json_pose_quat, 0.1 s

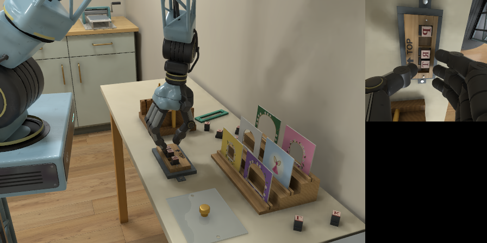R 435 200 873, -13 -2 -99, -98 -14 13, 27, tips 0 -27 175, 30 24 178, 0 23 178, -30 24 178. Camera 274 -733 1378, 19 88 -43, 98 -21 1
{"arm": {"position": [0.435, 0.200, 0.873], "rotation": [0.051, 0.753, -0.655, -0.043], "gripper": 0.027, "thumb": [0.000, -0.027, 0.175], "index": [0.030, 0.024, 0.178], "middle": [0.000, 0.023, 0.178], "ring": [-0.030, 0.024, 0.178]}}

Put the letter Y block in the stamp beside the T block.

{"arm": {"position": [0.460, 0.212, 0.906], "rotation": [0.037, 0.730, -0.682, -0.031], "gripper": 0.022, "thumb": [0.000, -0.026, 0.176], "index": [0.030, 0.025, 0.179], "middle": [0.000, 0.025, 0.179], "ring": [-0.030, 0.024, 0.179]}}
